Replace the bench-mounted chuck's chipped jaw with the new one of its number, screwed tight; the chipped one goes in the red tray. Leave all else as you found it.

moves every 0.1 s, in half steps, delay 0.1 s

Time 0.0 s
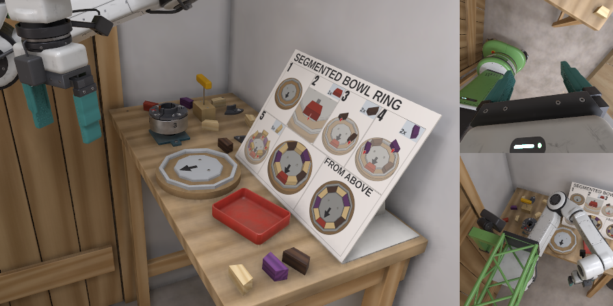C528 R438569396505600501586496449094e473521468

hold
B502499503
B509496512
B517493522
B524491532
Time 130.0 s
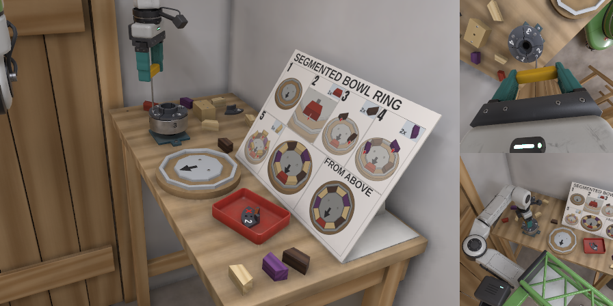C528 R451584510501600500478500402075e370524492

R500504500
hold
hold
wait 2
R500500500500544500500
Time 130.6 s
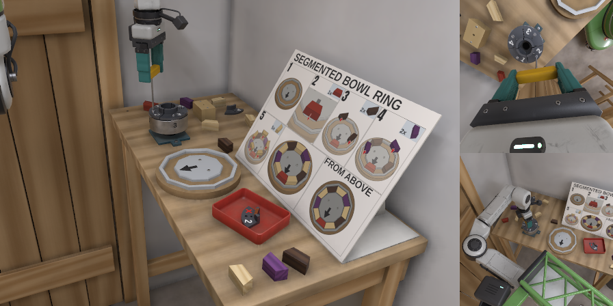C528 R451585510500600500478500402075e370525492

R500500500502590501500
R498500499502610501500e501522507
R500500500500612500500
R499500502500612500500e499522506
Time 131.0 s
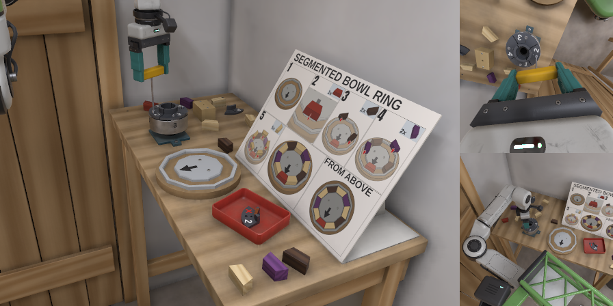C528 R451585510500600500425500434075e370530494

R499500502500612500500
R500500500502612501500e500518504
R500500500502612501500
R500500500502612501500e500518504
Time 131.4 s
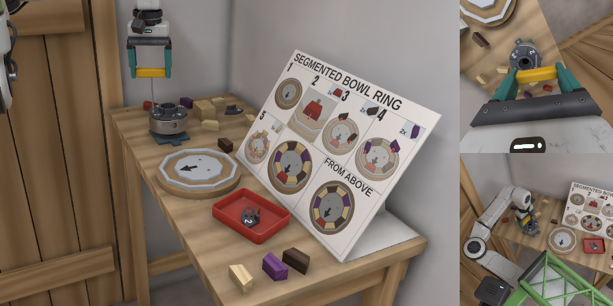C528 R451585510500600500400500501075e370533495

R499500502500612500500
R499500502500612500500e503514504
R500500500500612500500
R500500500502612501500e501514503
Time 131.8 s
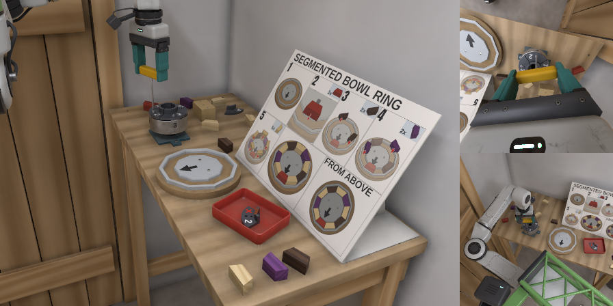C528 R451585510500600499433500574075e370537496

R500500500502612501500
R500500500500612500500e501512503
R500500500500612500500
R500500500500610500500e499512502
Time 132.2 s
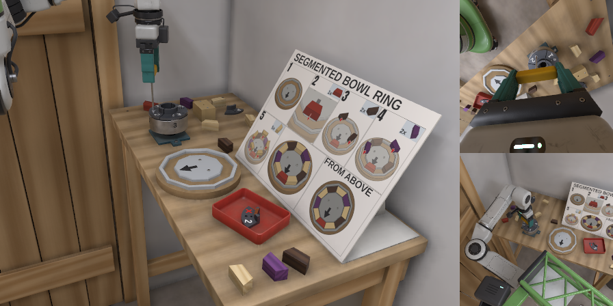C528 R451585510500600500509500600075e371541496

R500500500502610501500e503492499
R500500500500612500500e497482496
R500500500500612500500
R501500498502612501500e504504502
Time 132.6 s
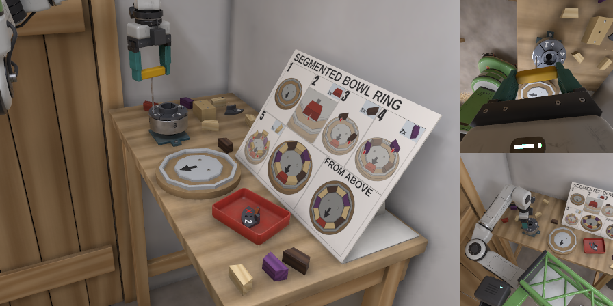C528 R451585510500600500585500553075e371541496

R501500498502612501500
R500500500500612500500e499512502
R500500500500612500500e497484496
R500500500500612500500e495480496
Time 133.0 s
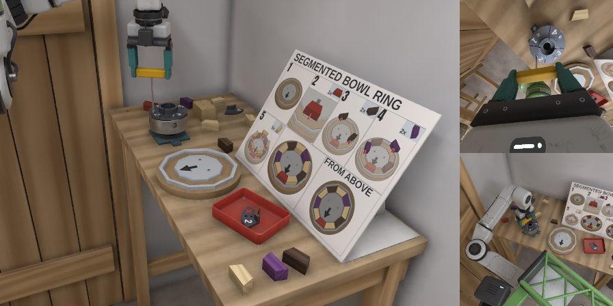C528 R451585510500600500596500473075e371541496

R500500500500604500500
R500494500500566500500
R498486499500518500500
R500486500500458500500e497482496
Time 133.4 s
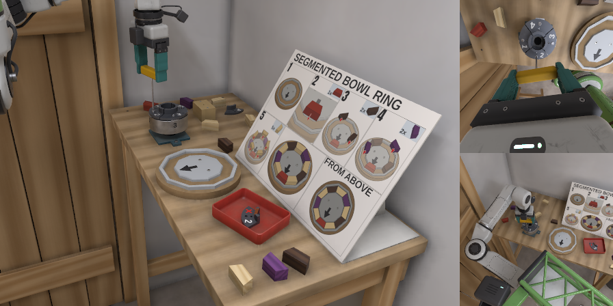C528 R451584510500600500565500424075e371541496

R500494500500412500500e502478496
R500500500500392500500
R500500500500390500500e495484496
R500498500500388500500
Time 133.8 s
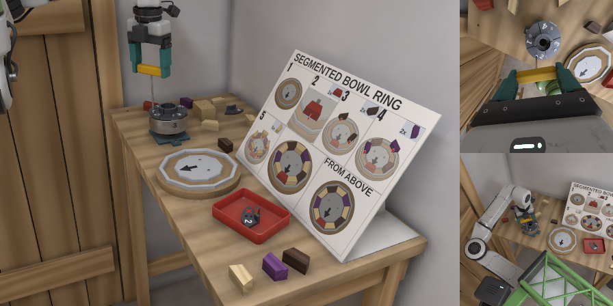C528 R451583510500600500597500476075e370537495

R500498500500388500500e498478495
R500500500500388500500
R500498500500388500500e498478495
R500498500500388500500
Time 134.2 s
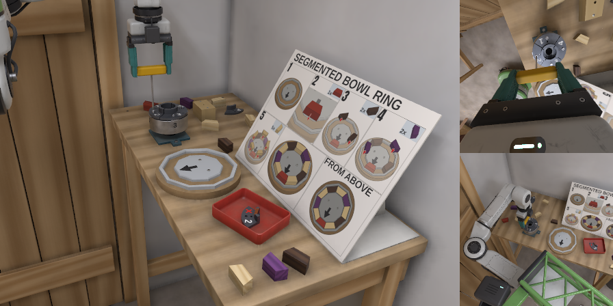C528 R451583510500600500584500555075e370533494

R498498499500390500500
R498500499500390500500
R500500500500388500500
R500500500500388500500e501480494
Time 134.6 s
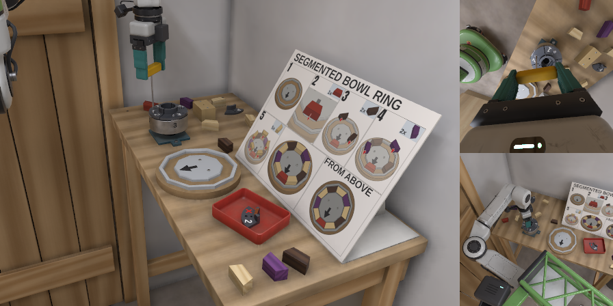C528 R451583510500600500517500599075e370530494

R501498498498388499500
R499498497498388499500e500474491
R500500500500388500500
R500498500500388500500e500486496
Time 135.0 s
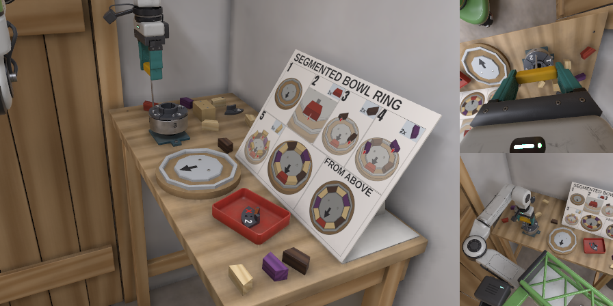C528 R450583510500600500438500579075e370525492

R501498498500388500500e500500500
R501498498500388500500
R501498498500388500500
R500498500500388500500e499494497
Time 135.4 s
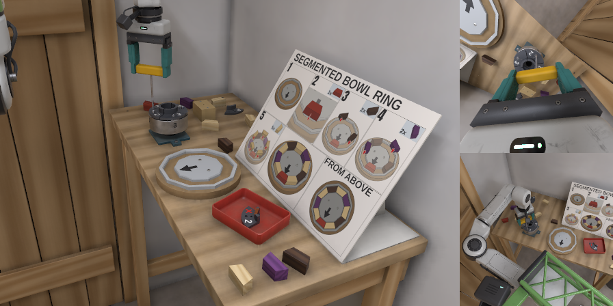C528 R451583510500600500400500508075e370523492

R500500500500388500500e498510504
R500500500500388500500
R501500498500390500500e499504502
R501498498500390500500
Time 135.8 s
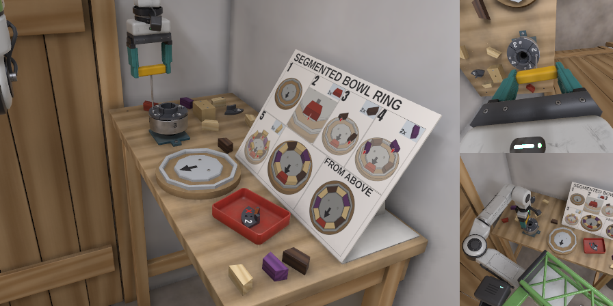C528 R451583510500600500427500432075e370524492

R500500500500396500500
R500502500500434500500
R500508500500474500500
hold
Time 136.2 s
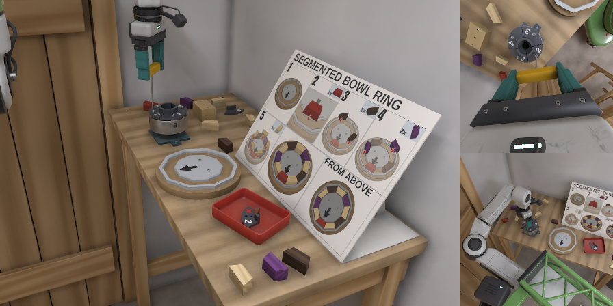C528 R451584510500600500478500403075e370523492

R500504500
hold
R498504499
hold
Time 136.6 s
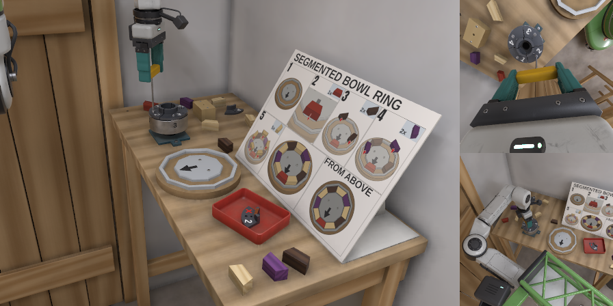C528 R451585510500600500478500402075e370524492

hold
R500500500
hold
R500500500500508500500
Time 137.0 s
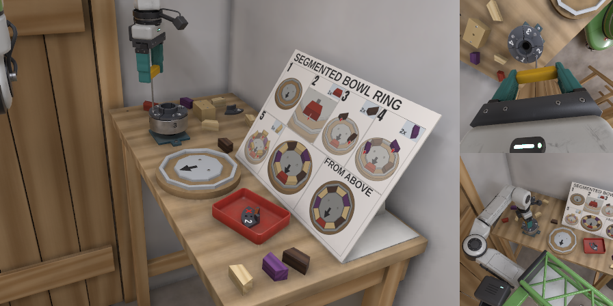C528 R451585510500600500478500402075e370524492

R498500499500546500500
R498500499502588501500
R500500500502608501500e500528509
R500500500499610502500
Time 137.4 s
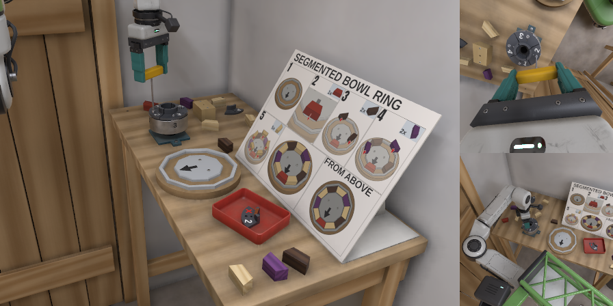C528 R451585510501600500431500427075e369528493

R500500500500610500500e502518505
R500500500500612500500
R500500500500612500500
R500500500502612501500e502520505
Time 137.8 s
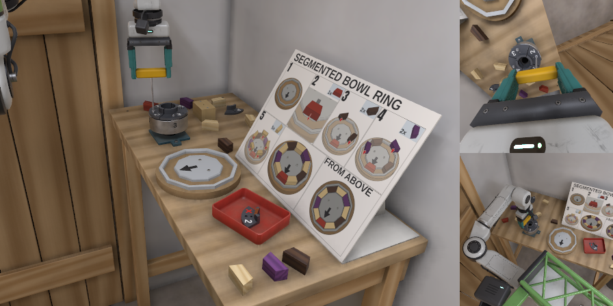C528 R451585510500600500400500501075e370533494

R499500502500612500500
R499500502500612500500e498516504
R499500502500612500500
R500500500503612499500e501512503
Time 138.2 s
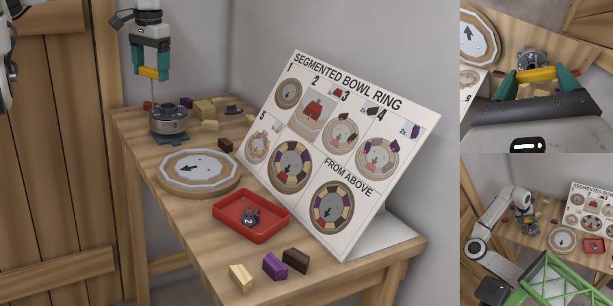C528 R451585510500600499426501567075e370536495

R500500500502612501500
R500500500502612501500
R500500500500612500500e501514503
R500500500500612500500
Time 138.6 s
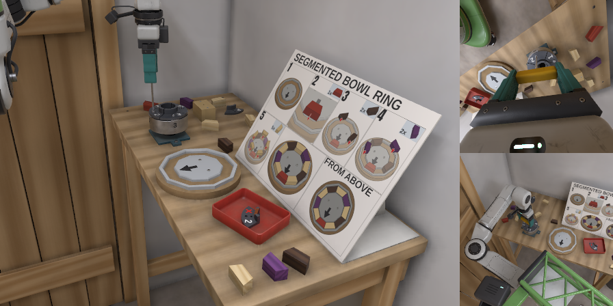C528 R451585510500600500509500600075e371541496

R500500500500610500500e499512502
R500500500500610500500
R500500500500612500500e499486497
R501500498500612500500e495478496
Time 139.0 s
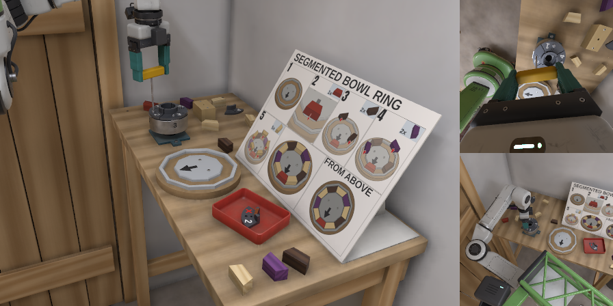C528 R451585510500600500579500561075e371541496

R501500498502612501500
R501500498502612501500e501512503
R500500500500612500500
R500500500498612499500e504510502
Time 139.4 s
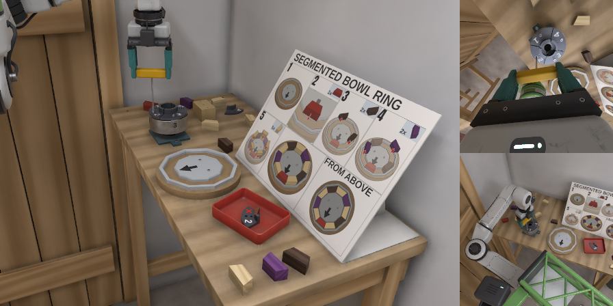C528 R451585510500600500600500493075e371541496

R500500500500612500500
R501500498500604500500e504506502
R500494500500566500500
R498486499500518500500e495474496
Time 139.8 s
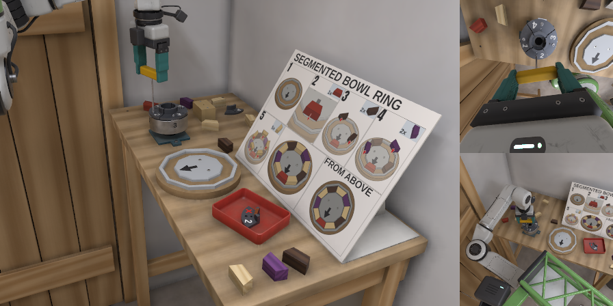C528 R451585510500600500565500424075e371544497

R498486499500458500500e493460492
R500494500500412500500e499462493
R502500501500392500500
R500498500500388500500e500480496
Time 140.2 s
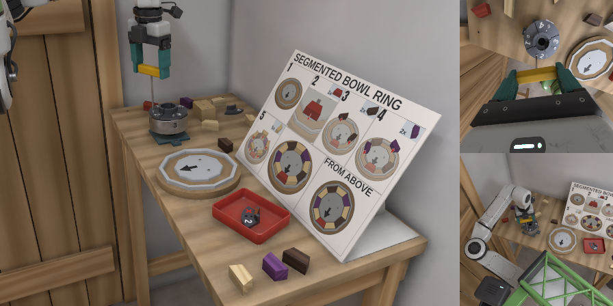C528 R451583510500600500594500466075e370537495

R500498500500388500500
R500498500500388500500e498480495
R500500500500390500500
R498498499500390500500e498480495
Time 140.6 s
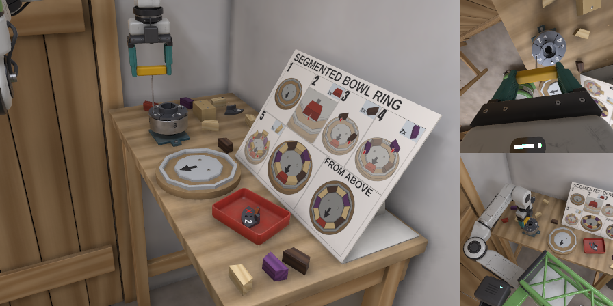C528 R451583510500600500589500546075e370533494

R498500499500388500500
R500498500500388500500
R500500500500388500500
R500498500500388500500e498482495
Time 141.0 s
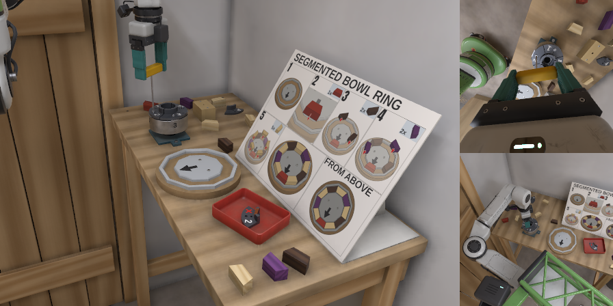C528 R451583510500600500527500596075e370530494

R500498500500388500500
R498498499500388500500e500474491
R498500499500388500500
R501498498500388500500
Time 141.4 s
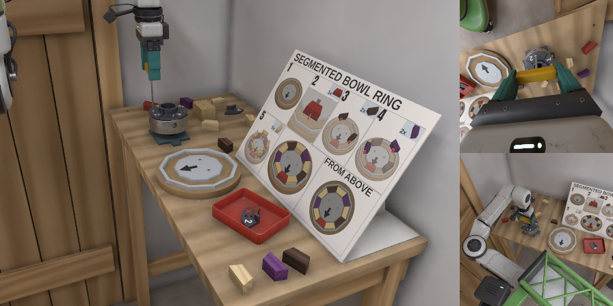C528 R450583510500600500447500585075e370525492

R501500498500388500500e500500500
R501498498500388500500
R500500500500388500500
R500498500500390500500e499492497
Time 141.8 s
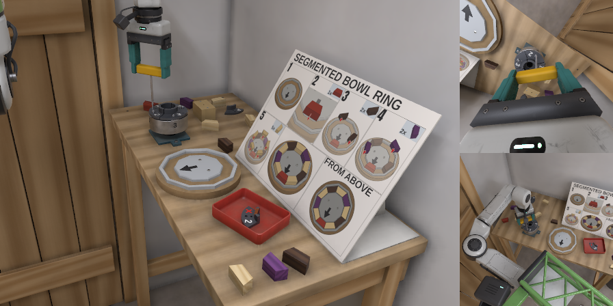C528 R450583510500600500402500518075e370523492

R501500498500390500500e496510503
R501500498501388498500
R501500498500388500500e499504502
R500498500500388500500e499504502
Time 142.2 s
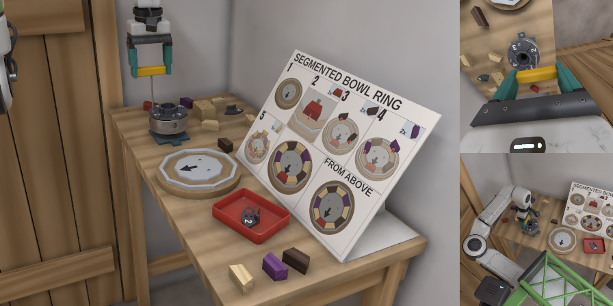C528 R451583510500600500420500440075e370524492

R500500500500388500500
R500498500500396500500
R500502500500434500500
R500506500
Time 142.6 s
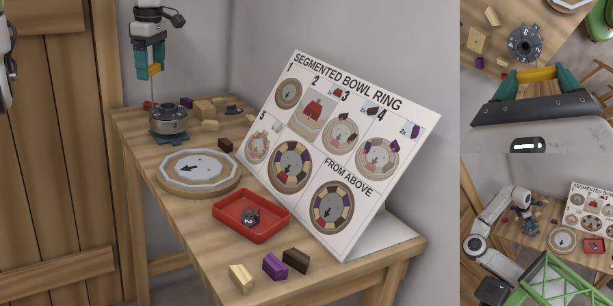C528 R451583510500600500476500403075e370523491

R501506498501496498500
R501504498
R500504500500500500500
R500504500e503494499
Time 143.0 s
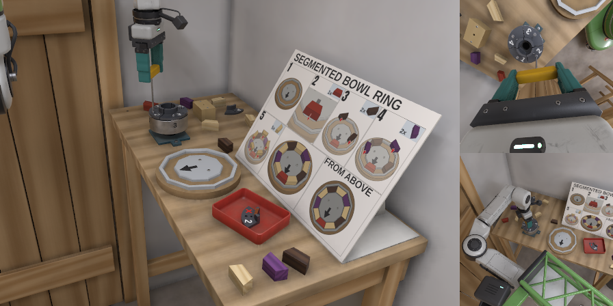C528 R451585510501600500478500402075e370524492

hold
hold
hold
R500500500500542500500
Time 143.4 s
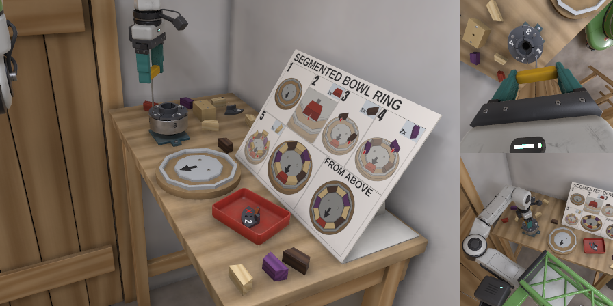C528 R451585510500600500478500402075e370523491

R500500500500584500500
R500500500500600500500e499522506
R498500499500602500500
R498500499502602501500
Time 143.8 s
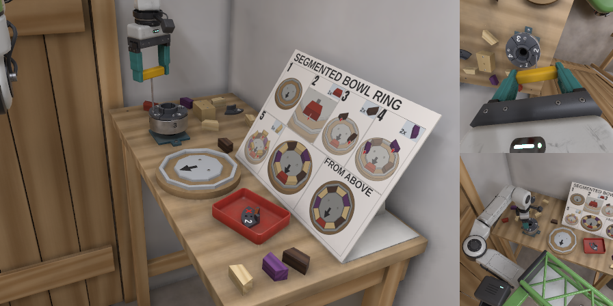C528 R451585510500600500422500437075e370528493

R500500500502602501500e501520507
R500500500499604502500
R499500502500604500500e502518505
R499500502500604500500
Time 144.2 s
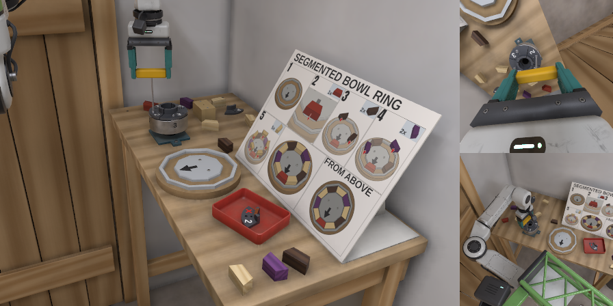C528 R451585510500600500400500507075e370532494

R500500500500598500500
R500500500500564500500e499508502
R500500500500528500500
hold
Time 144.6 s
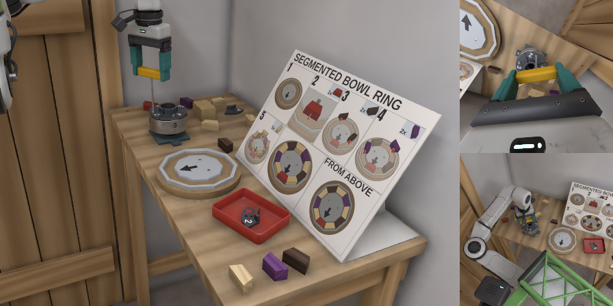C528 R451585510500600500413500550075e370534495

hold
R498500499500486500500
R498498499500472500500
R500488500500476500500
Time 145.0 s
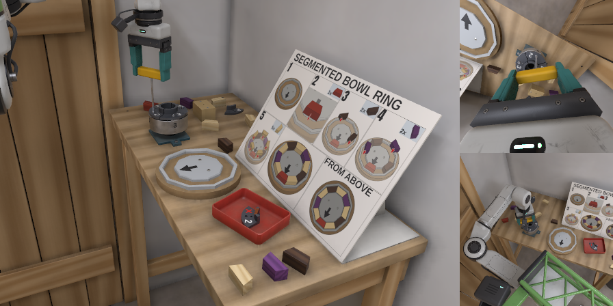C528 R451585510500600500409500541075e370534495

R501474503
R509460513502506501500
R521458525500516500500
R541476548500528500500
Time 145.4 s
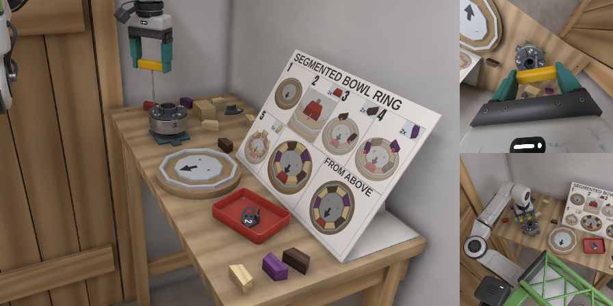C528 R453578513500600500409500543075e373531495

R554498568500540500500e569504517
R563512578500546500500e580510518
R564516581503548499500e585514516
R565518582503548499500e590516511
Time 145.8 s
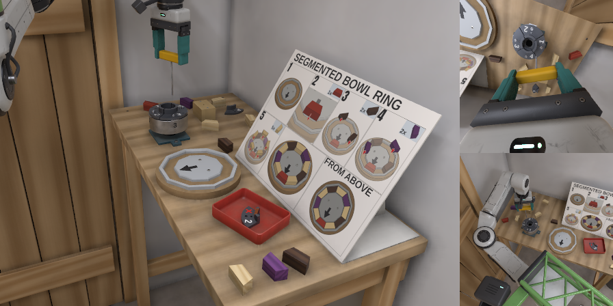C528 R465579528500600499427501569075e390533498

R564518579503546499500
R563518578503546499500
R558520574503544499500
R543530554502532501500
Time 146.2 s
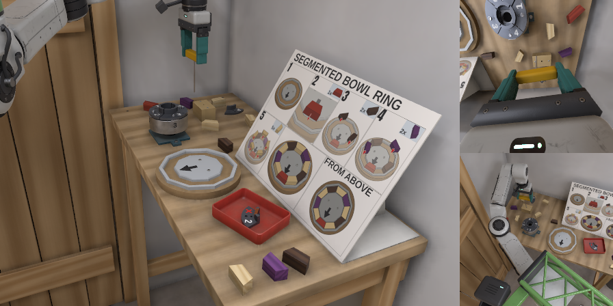C528 R477582543500600499451501587075e406536499

R525536532504518502500
R511534514503508499500
R504526506
R499514502
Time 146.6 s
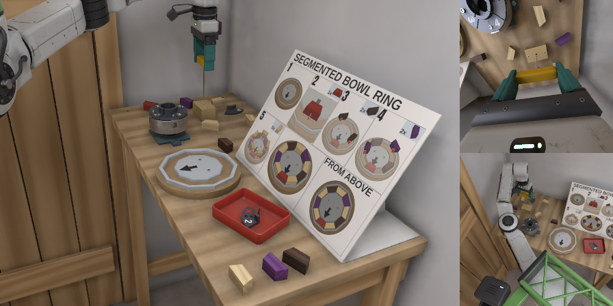C528 R482589549500600500462500592075e418540498

R500504500
hold
R501500498
hold
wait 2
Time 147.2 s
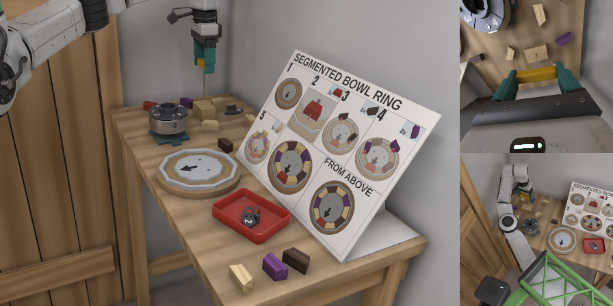C528 R482590549500600500462500592075e417542498

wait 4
R500508500
R500516500
R500520500
R500518500
R500512500
